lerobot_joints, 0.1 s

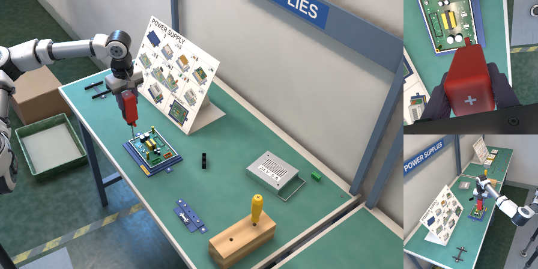R joints -75 106 77 104 72 98 50, 680 165 205, 1 0 -100, -99 -14 -1, 42. Torso joints 619. Base. Camera 374 -879 1094, 35 62 -70, 87 -49 0
{"j1.pos": -75.2, "j2.pos": 105.8, "j3.pos": 76.9, "j4.pos": 104.1, "j5.pos": 71.7, "j6.pos": 98.2, "j7.pos": 49.9, "grip.pos": 38, "t1.pos": 618.9, "forward.pos": 0.0, "left.pos": 0.0, "turn_left.pos": 0.0}

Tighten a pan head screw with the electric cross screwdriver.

{"j1.pos": -74.9, "j2.pos": 107.4, "j3.pos": 75.3, "j4.pos": 102.8, "j5.pos": 70.0, "j6.pos": 99.6, "j7.pos": 49.1, "grip.pos": 29, "t1.pos": 619.0, "forward.pos": 0.0, "left.pos": 0.0, "turn_left.pos": 0.0}
